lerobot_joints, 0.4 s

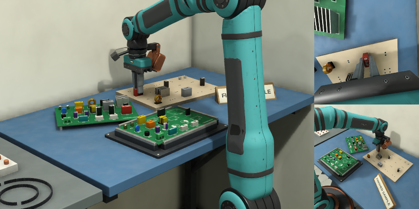R joints 17 3 110 0 67 86, 637 -178 36, 0 0 -100, 98 -22 0, 15. Base. Camera -585 1161 601, 61 -72 -33, -77 -64 -1
{"j1.pos": 17.1, "j2.pos": 3.1, "j3.pos": 109.6, "j4.pos": -0.3, "j5.pos": 67.3, "j6.pos": 85.5, "grip.pos": 13, "forward.pos": 0.0, "left.pos": 0.0, "turn_left.pos": 0.0}

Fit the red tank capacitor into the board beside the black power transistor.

{"j1.pos": 17.1, "j2.pos": 2.6, "j3.pos": 108.1, "j4.pos": -0.3, "j5.pos": 69.4, "j6.pos": 85.5, "grip.pos": 9, "forward.pos": 0.1, "left.pos": 0.0, "turn_left.pos": 0.0}
